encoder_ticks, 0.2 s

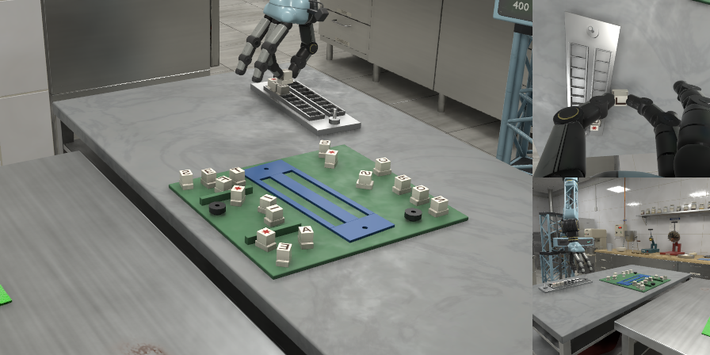R joints 42 37 -6 116 21 22 -53, 489 -433 117, 12 -2 -99, 96 -23 13, 16, tips 0 -22 175, 30 94 176, 0 17 177, -30 96 176. Torso joints 653. Camera 1883 733 702, -68 -60 -42, -66 75 2
2529,2472,1980,3372,2290,2298,1446,16,0,-22,175,30,94,176,0,17,177,-30,96,176,653

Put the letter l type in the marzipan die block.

2573,2470,1966,3387,2304,2284,1456,1,0,-6,169,30,94,176,0,-6,167,-30,96,176,653
